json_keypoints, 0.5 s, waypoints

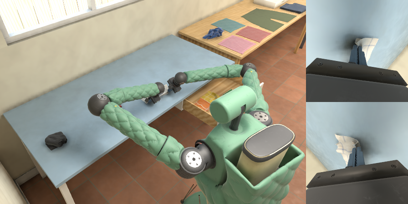R 789 -132 827, 53 6 -85, -84 -9 -53, 2. L 767 63 829, 52 4 -86, 85 10 52, 2. Base. Camera -439 757 2031, 64 -39 -66, -52 -85 -1
{"right": {"points": [725.6, -139.6, 929.1, 797.9, -131.4, 833.1, 779.6, -133.5, 821.5]}, "left": {"points": [705.5, 57.9, 931.6, 776.6, 64.3, 834.5, 758.0, 62.1, 823.2]}, "base": [0.0, 0.0, 0.000]}

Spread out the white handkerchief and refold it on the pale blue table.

{"right": {"points": [709.4, -141.5, 918.3, 785.0, -132.9, 824.9, 768.1, -134.8, 813.3]}, "left": {"points": [687.5, 55.9, 920.4, 762.0, 62.8, 826.0, 745.5, 60.9, 814.9]}, "base": [0.0, 0.1, 0.000]}
